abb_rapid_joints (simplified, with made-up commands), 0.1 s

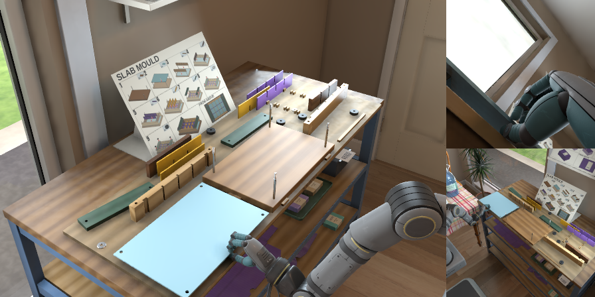R joints -35 68 -3 86 33 -85 -12, 626 242 45, 95 0 -31, 31 0 95, 4, tips 13 14 104, 17 29 90, 4 32 89. Torso joints 542. Base. Camera 140 914 879, 49 -67 -56, -81 -59 -1
MoveAbsJ [-35.1,68.4,-2.8,85.5,33.3,-85.5,-12.4], v10, fine, tool0;
g_MoveTo 3.9;
Set_thumb [13.0,14.1,104.0];
Set_index [16.7,29.4,90.2];
Set_middle [4.2,31.8,88.7];
Set_torso [541.7];
Set_base [0.0,0.0,0.0];

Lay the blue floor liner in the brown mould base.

MoveAbsJ [-34.6,69.4,-3.1,82.9,32.8,-83.8,-12.8], v150, fine, tool0;
g_MoveTo 2.9;
Set_thumb [12.0,15.9,105.1];
Set_index [16.7,29.3,90.1];
Set_middle [4.4,32.0,89.0];
